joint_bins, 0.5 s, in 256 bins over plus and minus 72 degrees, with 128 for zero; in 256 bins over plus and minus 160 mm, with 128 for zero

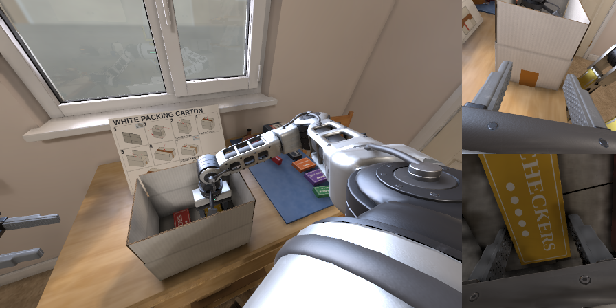R joints 69 54 -96 115 -111 75 -95, 364 -212 22, 0 0 -100, 36 93 0, 66. L joints 47 33 -34 70 123 -98 -82, 456 126 199, -34 -90 -26, -93 36 0, 60. Torso joints 387. Base. Head -42 38. Camera 104 -58 512, 59 -53 -62, -67 -74 0

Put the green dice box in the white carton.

140 132 137 138 143 143 129 154 128 128 128 128 128 128 128 139 128 128 128 128 128 128
